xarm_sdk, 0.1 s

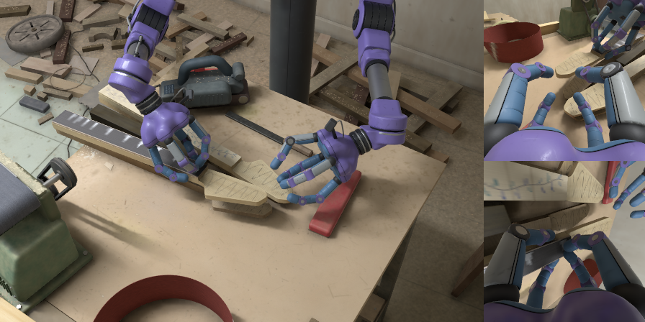R 679 -349 102, 40 48 -78, 90 -4 44, 31, tips 0 -39 178, 12 -1 167, -1 12 167, -37 7 177. L 760 -140 118, 23 -92 -31, -63 -39 68, 65, tips 0 43 179, 42 0 179, 0 -42 179, -42 0 179. Camera 1640 -306 1185, -67 5 -74, 10 99 -2
right.set_servo_cartesian([678.7, -349.3, 102.2, 150.8, -26.6, 101.6])
right.set_gripper_position(133)
right.move_thumb(0.0, -38.5, 177.8)
right.move_index(11.7, -0.6, 166.7)
right.move_middle(-0.7, 11.6, 166.6)
right.move_ring(-37.0, 7.1, 177.3)
left.set_servo_cartesian([759.6, -139.7, 118.0, 114.9, -41.9, -3.0])
left.set_gripper_position(284)
left.move_thumb(0.0, 42.8, 179.0)
left.move_index(42.2, 0.0, 179.0)
left.move_middle(0.0, -42.1, 179.0)
left.move_ring(-42.2, 0.0, 179.0)

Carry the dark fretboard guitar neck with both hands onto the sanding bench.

right.set_servo_cartesian([678.3, -349.7, 103.4, 150.8, -26.4, 101.5])
right.set_gripper_position(68)
right.move_thumb(0.0, -19.8, 169.3)
right.move_index(10.7, -0.2, 166.0)
right.move_middle(0.0, 11.4, 166.9)
right.move_ring(-9.2, -12.7, 163.1)
left.set_servo_cartesian([760.7, -149.0, 114.8, 114.9, -41.9, -3.0])
left.set_gripper_position(286)
left.move_thumb(0.0, 42.3, 179.1)
left.move_index(43.3, 0.0, 178.9)
left.move_middle(0.0, -43.3, 178.9)
left.move_ring(-43.2, 0.0, 178.9)
